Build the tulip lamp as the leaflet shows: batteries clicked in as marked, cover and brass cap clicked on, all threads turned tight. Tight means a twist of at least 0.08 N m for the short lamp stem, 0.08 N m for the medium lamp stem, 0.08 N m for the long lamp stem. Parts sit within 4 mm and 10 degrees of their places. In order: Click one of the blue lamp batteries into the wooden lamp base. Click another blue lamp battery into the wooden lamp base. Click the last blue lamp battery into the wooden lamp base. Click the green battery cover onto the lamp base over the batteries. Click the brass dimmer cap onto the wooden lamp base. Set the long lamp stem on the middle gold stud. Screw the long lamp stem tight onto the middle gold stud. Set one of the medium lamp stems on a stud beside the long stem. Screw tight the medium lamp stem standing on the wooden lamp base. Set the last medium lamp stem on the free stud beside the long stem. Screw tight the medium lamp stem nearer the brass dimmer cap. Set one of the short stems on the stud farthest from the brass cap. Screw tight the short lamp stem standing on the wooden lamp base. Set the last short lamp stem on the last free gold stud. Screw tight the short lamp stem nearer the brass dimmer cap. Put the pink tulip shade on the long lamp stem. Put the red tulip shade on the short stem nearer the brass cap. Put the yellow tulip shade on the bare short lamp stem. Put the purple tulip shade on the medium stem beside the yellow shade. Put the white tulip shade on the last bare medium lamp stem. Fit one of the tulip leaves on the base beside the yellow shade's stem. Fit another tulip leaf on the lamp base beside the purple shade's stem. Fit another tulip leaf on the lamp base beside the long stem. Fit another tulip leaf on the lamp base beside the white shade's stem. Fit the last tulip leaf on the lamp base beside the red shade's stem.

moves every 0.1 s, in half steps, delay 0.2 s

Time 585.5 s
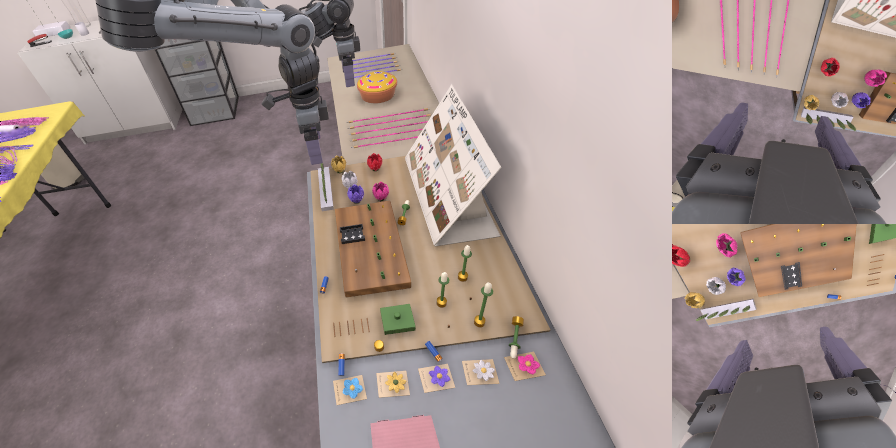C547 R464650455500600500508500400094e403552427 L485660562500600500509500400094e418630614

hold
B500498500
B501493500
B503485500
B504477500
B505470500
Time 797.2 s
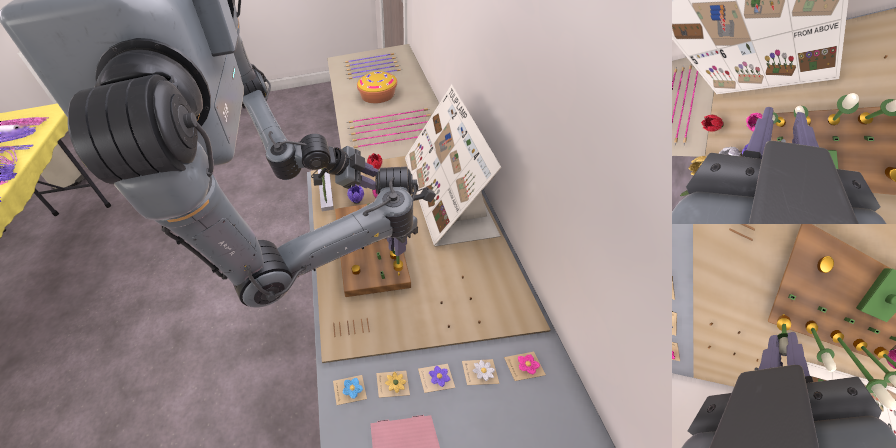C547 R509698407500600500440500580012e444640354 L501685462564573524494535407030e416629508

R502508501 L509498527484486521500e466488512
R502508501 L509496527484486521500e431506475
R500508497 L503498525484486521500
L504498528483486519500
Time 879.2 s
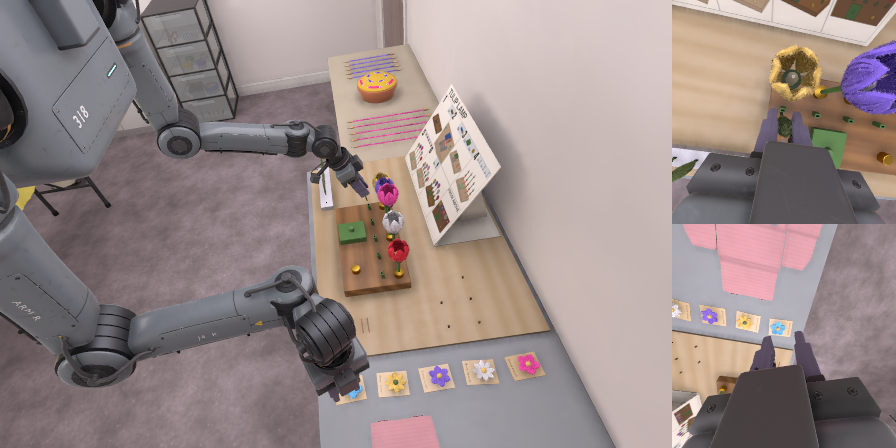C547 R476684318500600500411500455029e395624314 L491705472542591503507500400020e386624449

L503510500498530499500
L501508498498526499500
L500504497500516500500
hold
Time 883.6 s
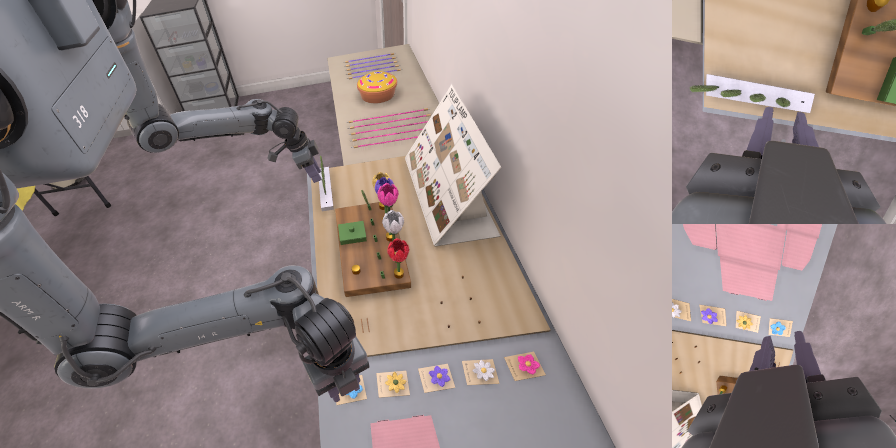C547 R476684318500600500411500455029e395624315 L454707497526597502509500400030e369621455

L513546503500500500500
L512542501
L507534500
L506524502
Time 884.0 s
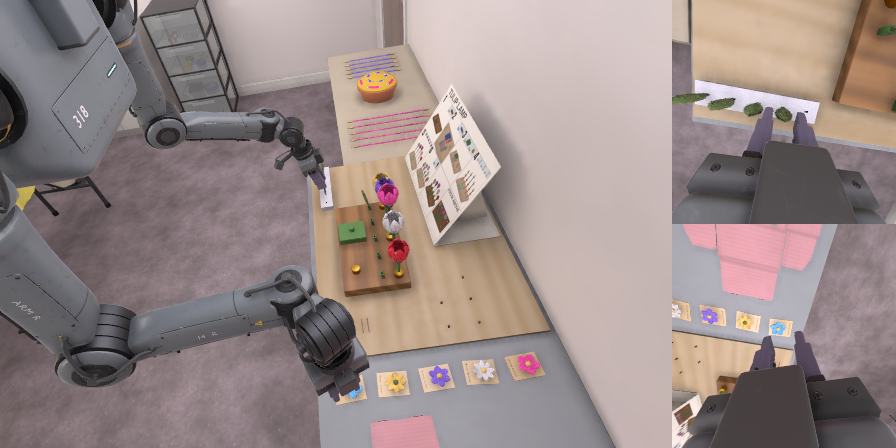C547 R476684318500600500411500455029e395624315 L456717498526597502509500400030e373622459

L504518501
L503510500
hold
hold
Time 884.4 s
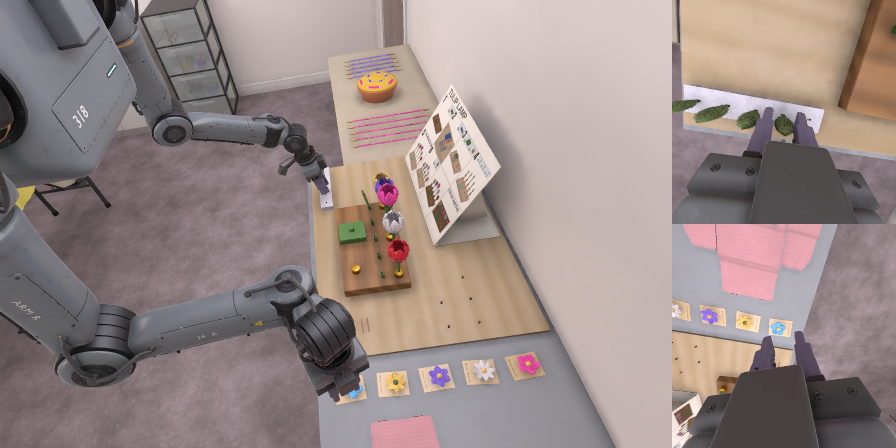C547 R476684318500600500411500455029e395624315 L458722498526597502509500400030e378622460

L500500500500500500489
hold
hold
hold
hold
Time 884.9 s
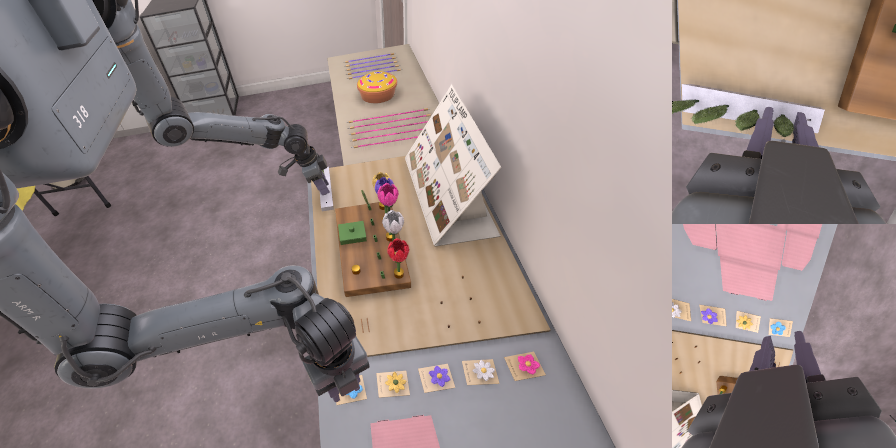C547 R476684318500600500411500455029e395624315 L458722498526597502509500400024e378622460

hold
L500478500
L501454498
L510436487
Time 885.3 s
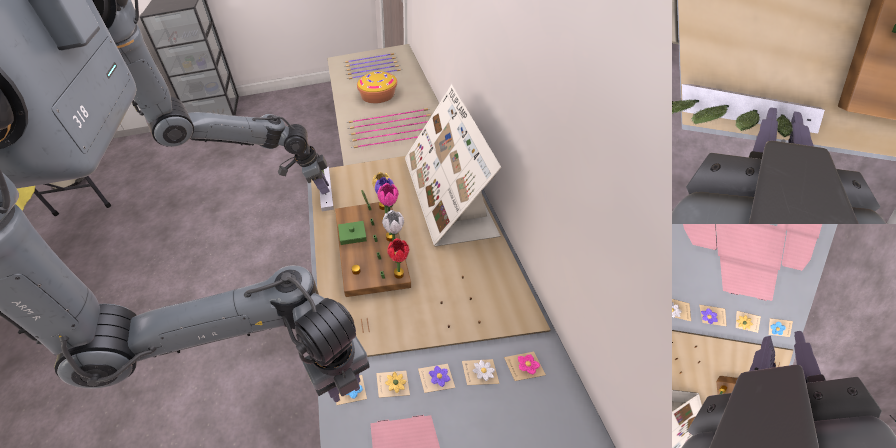C547 R476684318500600500411500455029e395624315 L458722498526597502509500400020e378622460

L524428473500500497500
L543436447502500494500
L561450424503500492500
L572462409503500490500
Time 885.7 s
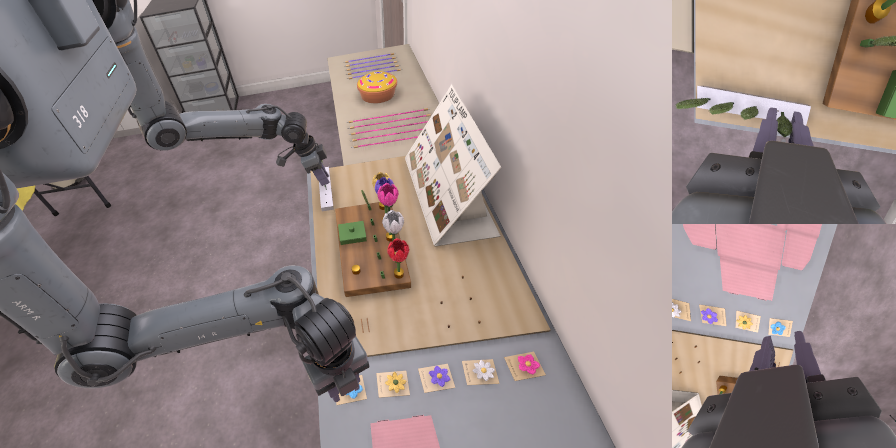C547 R476684318500600500411500455029e395624315 L460709495527596502509500400021e373622456

L575474406501500488500
L576490405501500488500
L576504405499500489500
L568512416499500489500
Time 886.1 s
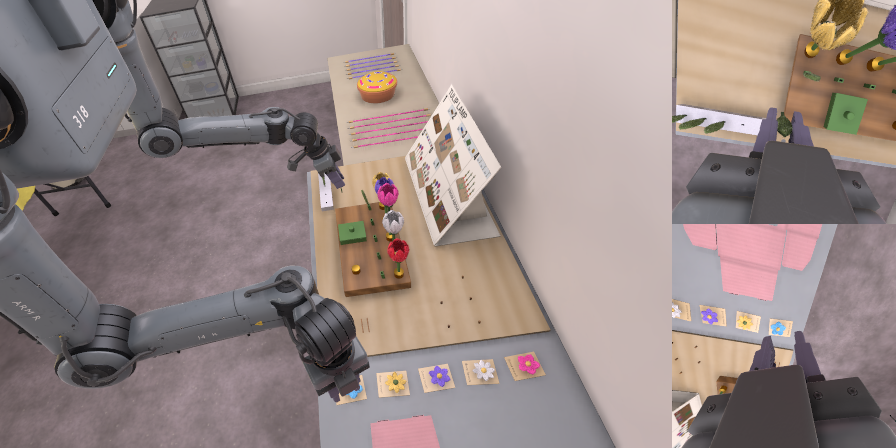C547 R476684318500600500411500455029e395624315 L477700474534594505509501400021e375623450

L557516430499502489500
L535520458
L516522482
L505516496
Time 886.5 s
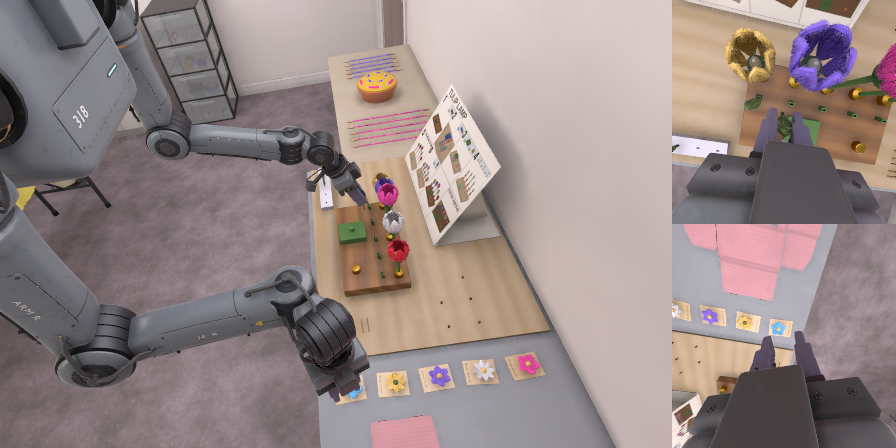C547 R476684318500600500411500455029e395624315 L491703457542591503509500400021e383624448

hold
hold
hold
hold
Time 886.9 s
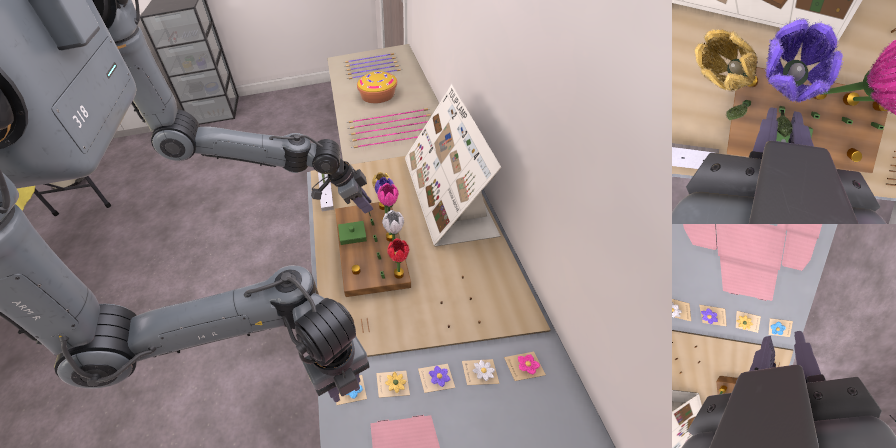C547 R476684318500600500411500455029e395624315 L492705456542591503509500400021e385624448

L500506500498486499500
L503514500497474500500
L502520497497482500500
L506520499
L503522502
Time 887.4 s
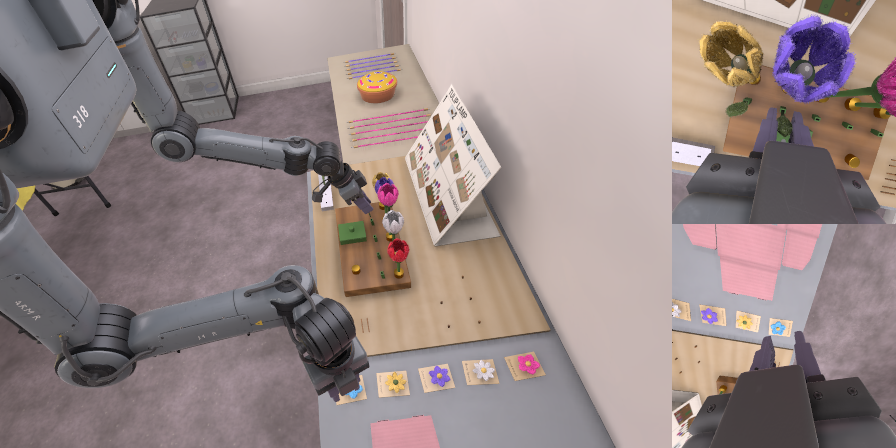C547 R476684318500600500411500455029e395624315 L493707455541591507520498402021e386624446

L504522501
L503520500
L503518500
hold
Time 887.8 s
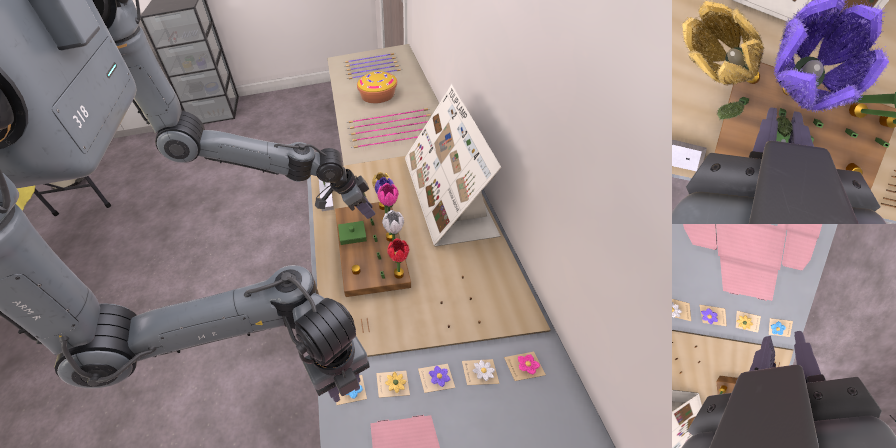C547 R476684318500600500411500455029e395624315 L493712456541591507521498402021e389624446

L500504500500500500497
hold
hold
hold
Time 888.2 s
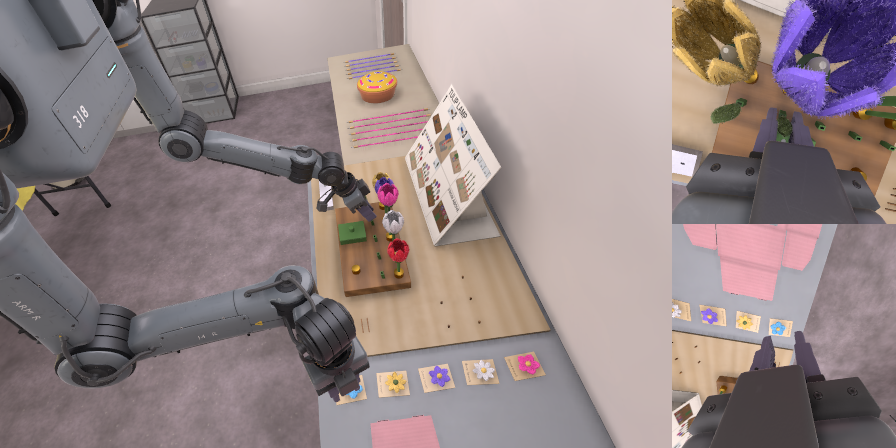C547 R476684318500600500411500455029e395624315 L494714456542591507521498402020e390624446

hold
hold
hold
L500500500500500500514
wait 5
L496490499
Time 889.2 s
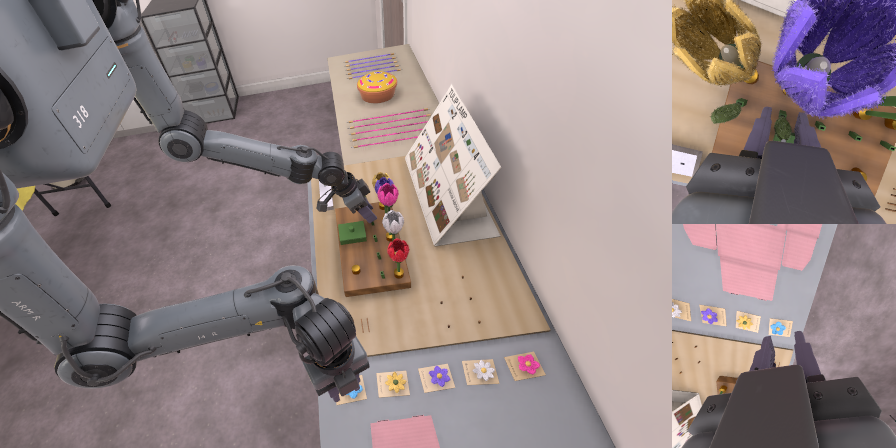C547 R476684318500600500411500455029e395624315 L494714456542591507521498402034e390624446

L485468496
L478444496502500501500
L475426496500500503500
L469426517501502506496
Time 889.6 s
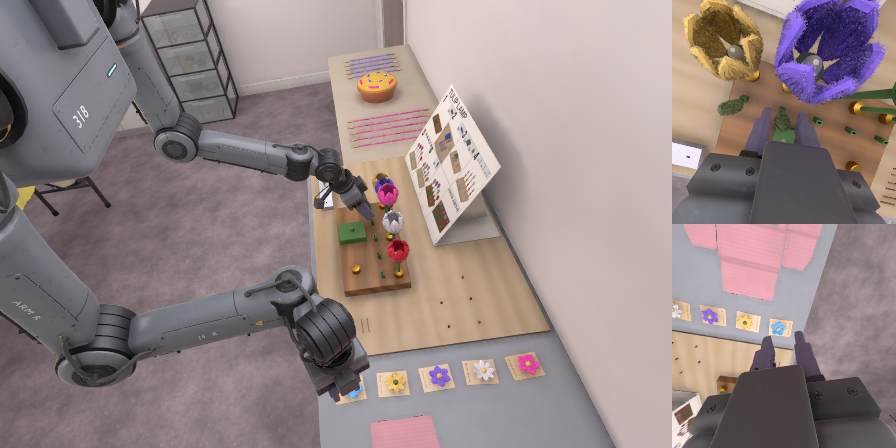C547 R476684318500600500411500455029e395624315 L492709455541591507521498402034e387624445

L457446550503504510500
L443476580503506512500
L434504596503506512500
L430518600500506510500
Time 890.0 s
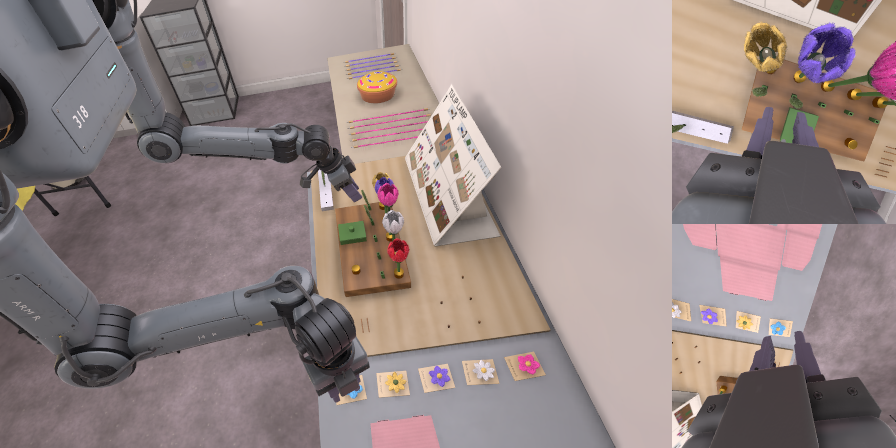C547 R476684318500600500411500455029e395624315 L483695462537593508519501402030e377624447

L429522602498506509500
L429522602498506509500
L431522603497506508500
L434520598498506506500
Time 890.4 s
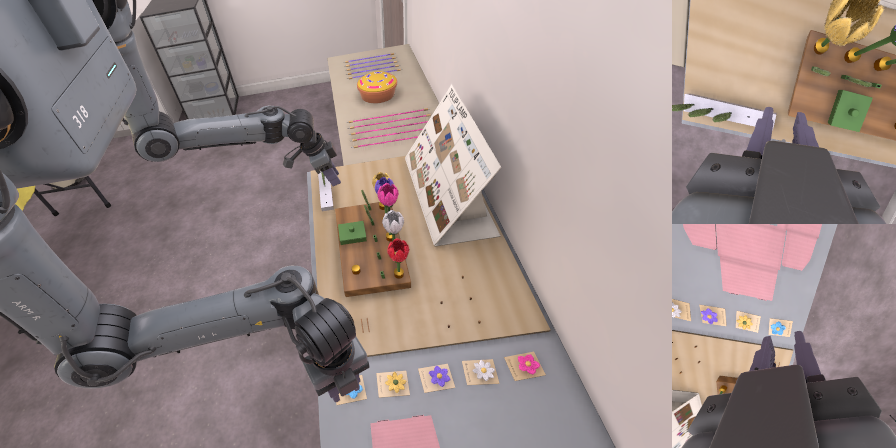C547 R476684318500600500411500455029e395624315 L466700487529596506513502401030e372623449

L441518586498504503500e506498528
L456520564498504503500
L482524534
L499520514
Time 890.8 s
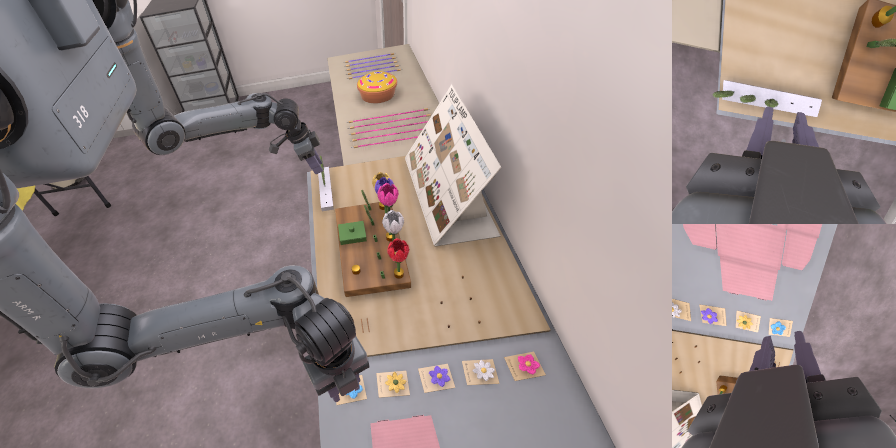C547 R476684318500600500411500455029e395624315 L454704505526596503510500400030e373622454

L500510503
hold
hold
hold
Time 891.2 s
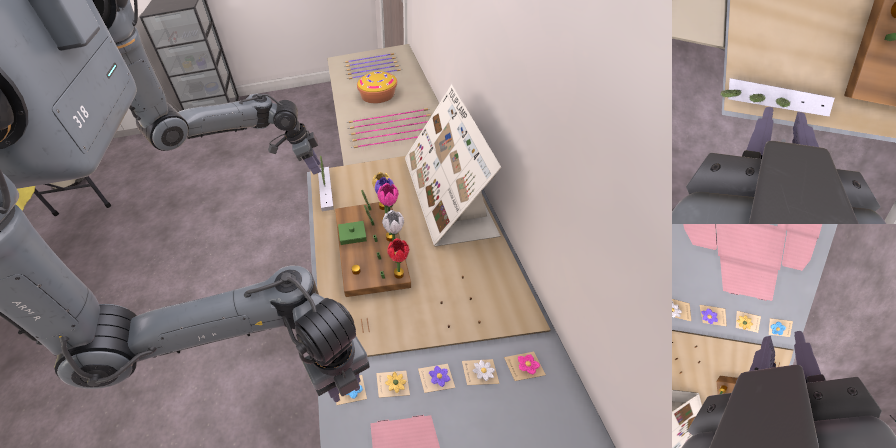C547 R476684318500600500411500455029e395624314 L452707508526597502509500400030e374622457

L506514502
L510530503
L515540504
L514546501
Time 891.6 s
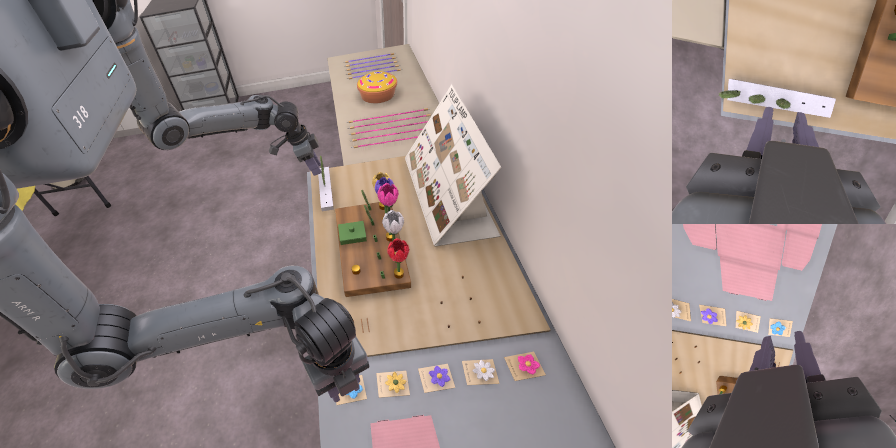C547 R476684318500600500411500455029e395624314 L454710508526597502509500400030e375622459

L512542501
L509532502
L507524500
L504518501
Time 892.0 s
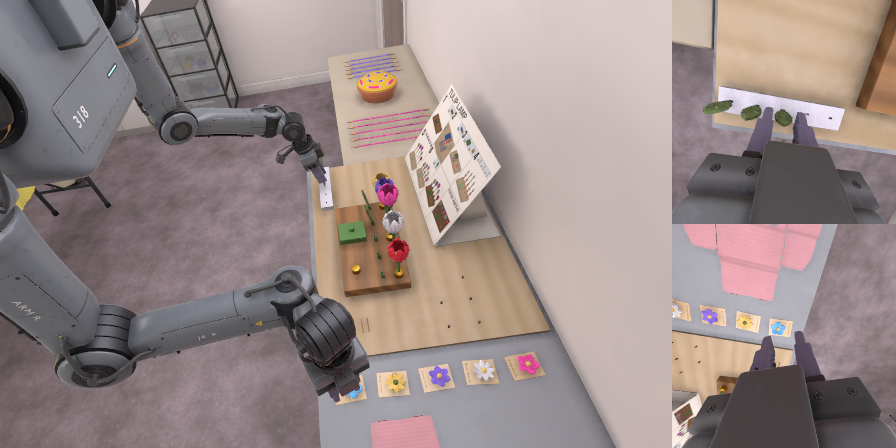C547 R476684318500600500411500455029e395624314 L456718509526597502509500400030e379622462

L502510501
hold
hold
L500500500500500500489
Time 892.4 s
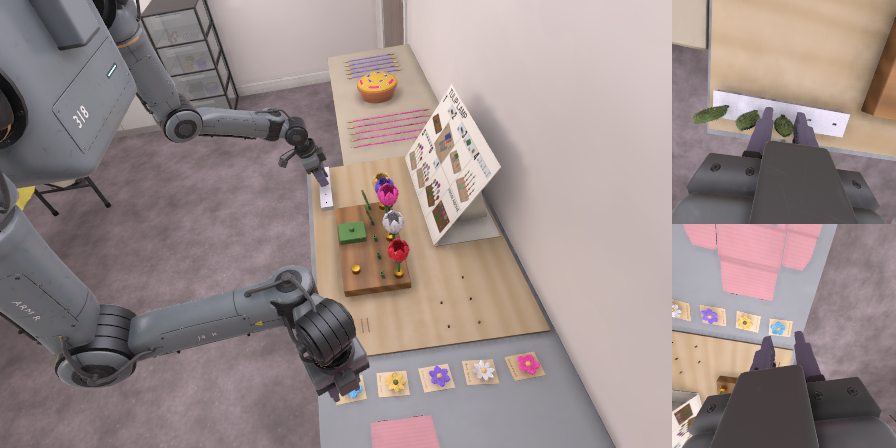C547 R476684318500600500411500455029e395624314 L457722509526597503509500400030e382621463

hold
hold
hold
hold
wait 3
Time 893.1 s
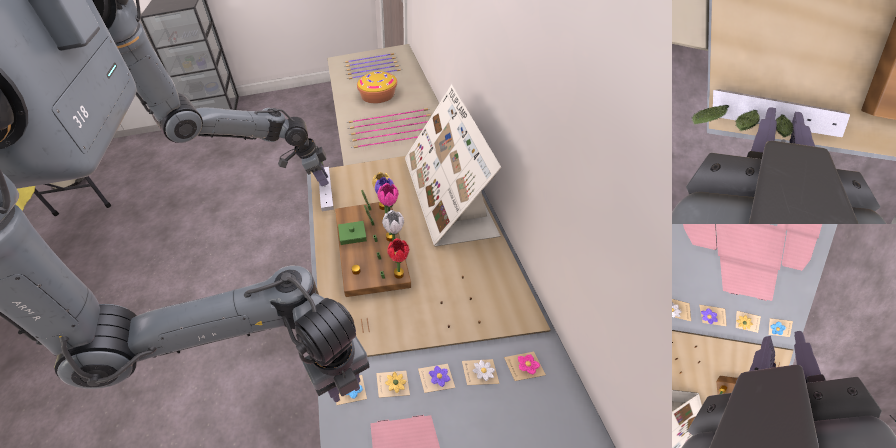C547 R476684318500600500411500455029e395624314 L457722509526597503509500400022e382621463

L501478498500500500497
L502454497
L508440483
L518438463501500498500
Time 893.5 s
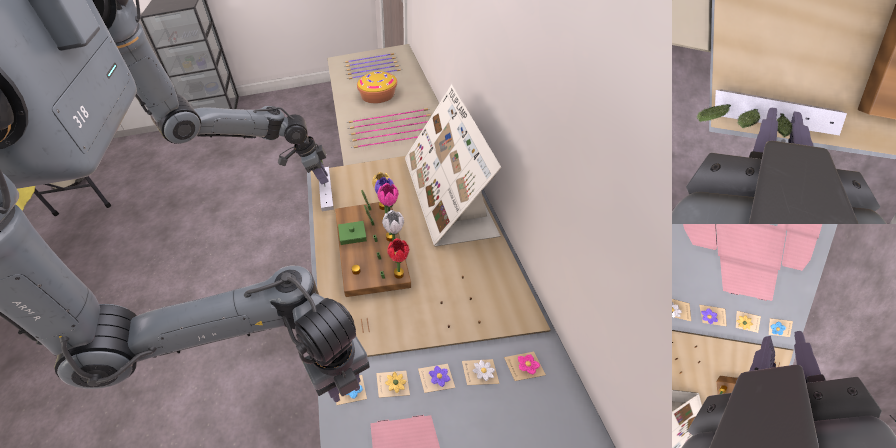C547 R476684318500600500411500455029e395624314 L457718509526597503509500400020e381621463

L535454431502500497500
L548474405502500497500
L555482393502500497500
L557482393502500494500
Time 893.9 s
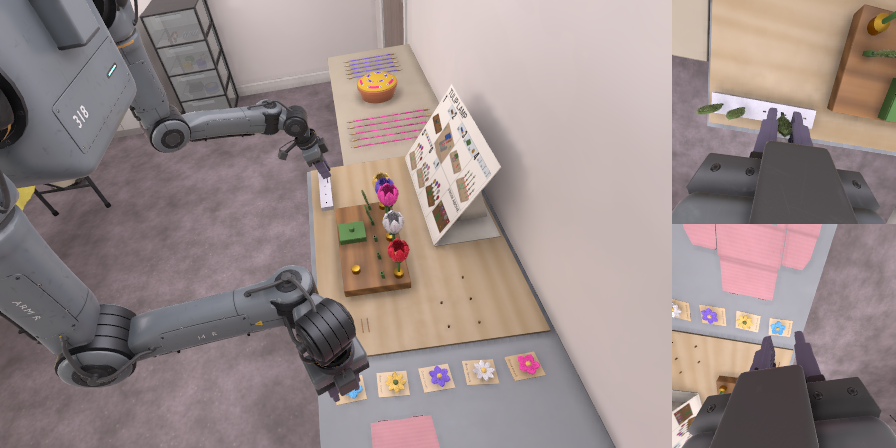C547 R476684318500600500411500455029e395624314 L464706495527596504509502400020e376623453

L557484393503500492500
L555482393502500491500
L555482393499500492500
L557482393499500492500
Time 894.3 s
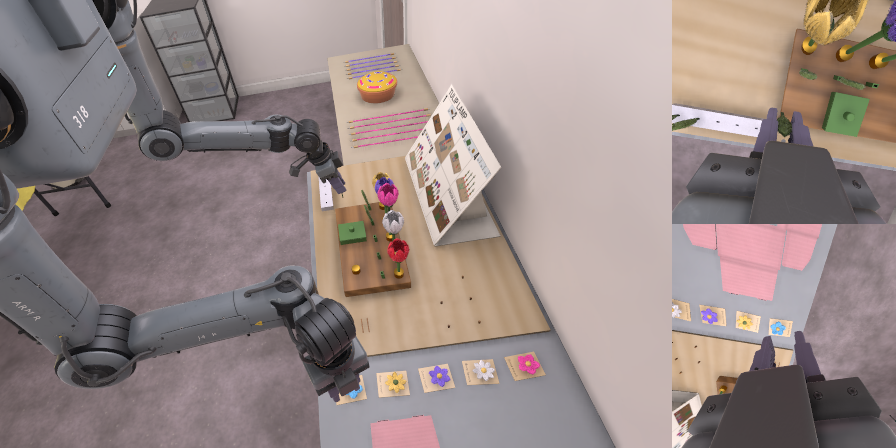C547 R476684318500600500411500455029e395624314 L475703474531595506509503400020e375623449

L559482394500500490500
L554486398499502492500
L542502416497502490500
L531520440497502490500
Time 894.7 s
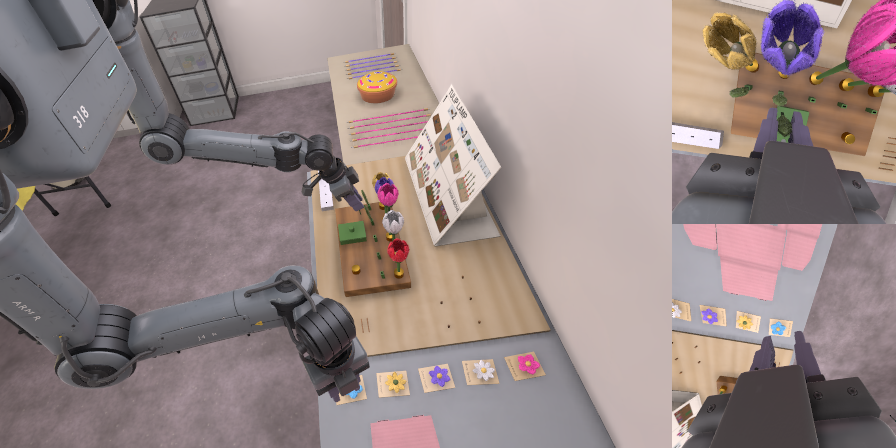C547 R476684318500600500411500455029e395624314 L488699450538592506509502400020e379624445

L518530471
L509530492498500499500
L502518501
L499506502
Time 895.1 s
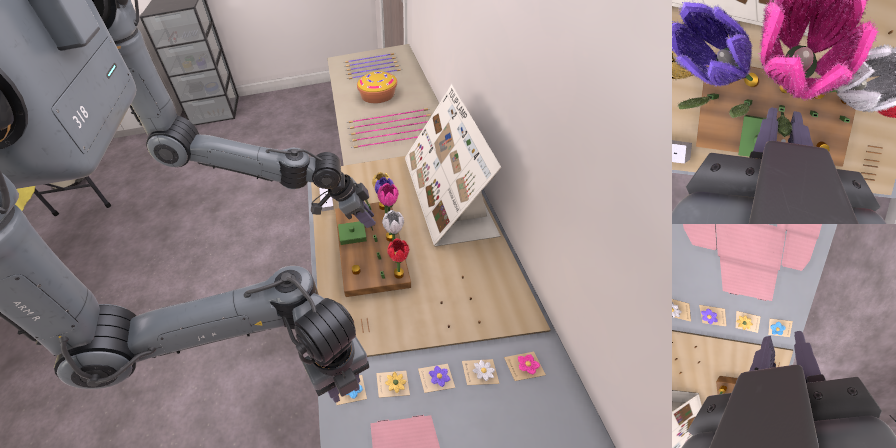C547 R476684318500600500411500455029e395624314 L494704439542591504509500400020e385624442

hold
hold
L502508501498488499500
L502516501496478499500
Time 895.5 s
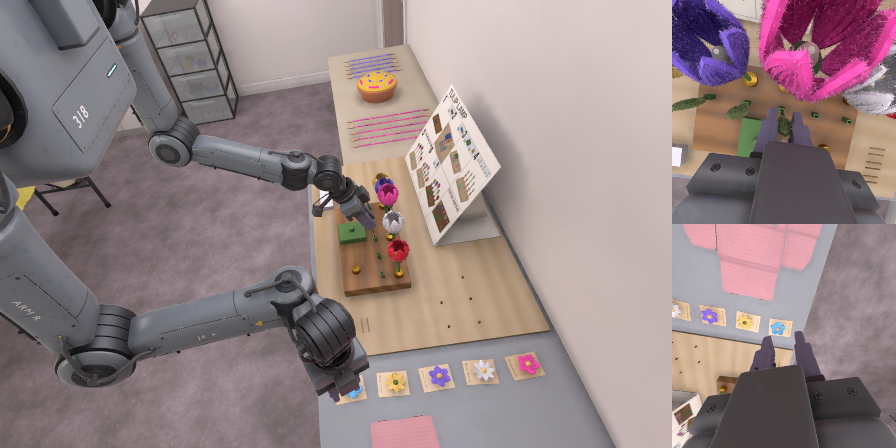C547 R476684318500600500411500455029e395624314 L494705439542591504509500400020e386624442

L503518500497484500500
L504518501
L504522501
L503524500
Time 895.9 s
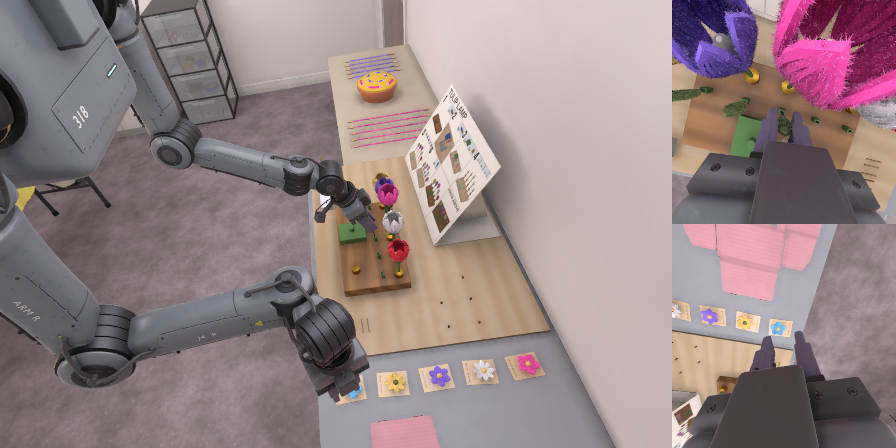C547 R476684318500600500411500455029e395624314 L495709439542591507519498402020e388624440

L503520500
L504516501
L502510501
hold
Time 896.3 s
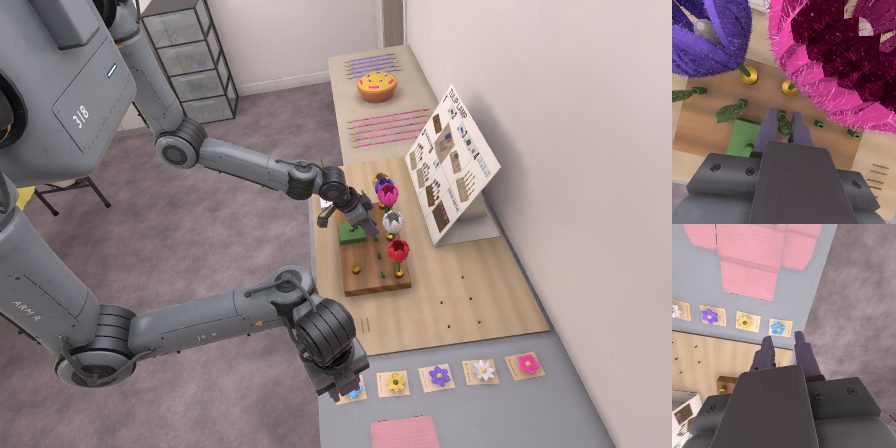C547 R476684318500600500411500455029e395624314 L495713439542591507519498402020e391624439

hold
hold
L500500500500500500514
hold
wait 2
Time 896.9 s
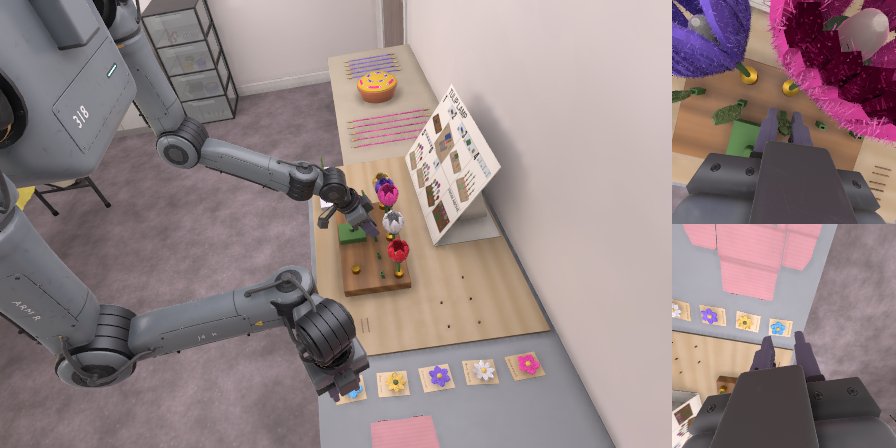C547 R476684318500600500411500455029e395624314 L495714439542591507519498402020e391624439

hold
hold
L496490499
L487470497
